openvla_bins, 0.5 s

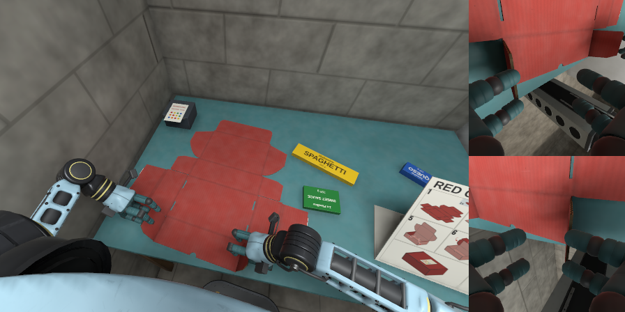R 23 263 578, -48 38 79, 82 52 25, 34, tips 19 -26 111, 19 23 108, -19 23 108, -19 -26 111. L -248 180 614, 64 61 48, 71 -21 -68, 54, tips 19 37 119, 19 -33 117, -19 -33 117, -19 37 119. Base. Head 17 54. Camera 1504, 0 -59 -81

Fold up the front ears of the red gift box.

88 125 146 131 122 132 88 128 128 128 128 131 130 128 131 130 128 128 128 169 147 131 127 129 127 137 128 128 128 128 125 129 128 125 130 128 128 128 128 128 128 128 128
